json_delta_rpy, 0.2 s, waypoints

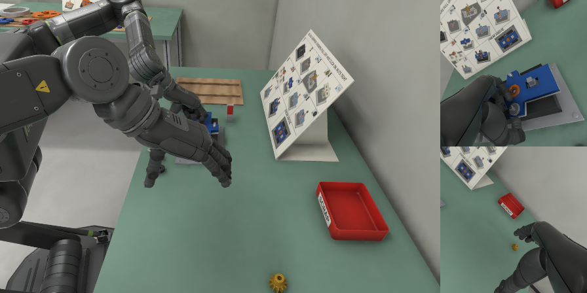R 420 -348 225, 0 0 -100, 100 0 0, 96, tips 15 -12 123, 21 106 124, 4 106 125, -13 107 122, -28 104 102. L 479 27 63, 0 0 -100, -100 -2 0, 19, tips 17 -23 106, 17 -70 107, 6 -43 74, -10 -40 66, -22 -39 59. Base. Camera 378 -688 557, 22 76 -62, 97 -24 4

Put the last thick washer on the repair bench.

{"left": {"position": {"x": -0.1, "y": 0.2, "z": -0.5}, "rotation": {"roll": 0.0, "pitch": 0.1, "yaw": 0.0}, "grip": 0.13, "thumb": {"thumb_x": 1.0, "thumb_y": -5.0, "thumb_z": 0.0}, "index": {"index_x": 1.0, "index_y": 4.0, "index_z": 0.0}, "middle": {"middle_x": 0.0, "middle_y": -0.1, "middle_z": -0.8}, "ring": {"ring_x": 0.0, "ring_y": -0.1, "ring_z": -0.5}, "little": {"little_x": 0.5, "little_y": 0.0, "little_z": -0.2}}, "base": {"forward": 0.1, "left": -0.2, "turn_left": 0.0}}
